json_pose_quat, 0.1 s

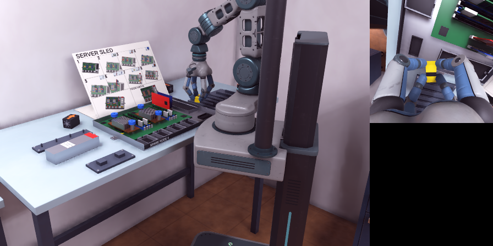R 272 -267 82, 0 -1 -100, 63 -78 1, 34, tips 0 -27 156, 25 0 157, 0 26 157, -27 0 157. Base. Camera -149 1161 584, 30 -87 -39, -95 -32 0
{"arm": {"position": [0.272, -0.267, 0.082], "rotation": [0.003, 0.943, 0.332, 0.001], "gripper": 0.034, "thumb": [0.000, -0.027, 0.156], "index": [0.025, 0.000, 0.157], "middle": [0.000, 0.026, 0.157], "ring": [-0.027, 0.000, 0.157]}, "base": [0.000, 0.000, 0.000]}

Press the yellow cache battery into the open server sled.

{"arm": {"position": [0.246, -0.232, 0.069], "rotation": [0.000, 0.974, 0.227, 0.003], "gripper": 0.019, "thumb": [0.000, -0.017, 0.152], "index": [0.008, 0.000, 0.149], "middle": [0.000, 0.008, 0.149], "ring": [-0.009, 0.000, 0.149]}}
